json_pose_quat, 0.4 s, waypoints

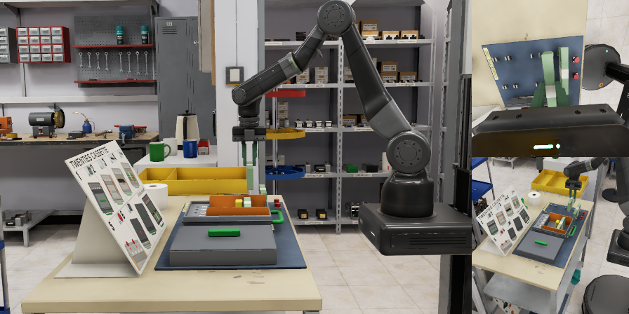R 508 -231 168, 0 0 -100, -100 1 0, 19. Base. Camera 550 1384 413, 0 -99 -14, -100 0 -1
{"arm": {"position": [0.508, -0.231, 0.168], "rotation": [0.001, 0.705, -0.709, 0.001], "gripper": 0.019}, "base": [0.000, 0.000, 0.000]}

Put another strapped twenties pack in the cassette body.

{"arm": {"position": [0.501, -0.085, 0.182], "rotation": [0.029, 0.704, -0.709, 0.028], "gripper": 0.000}}
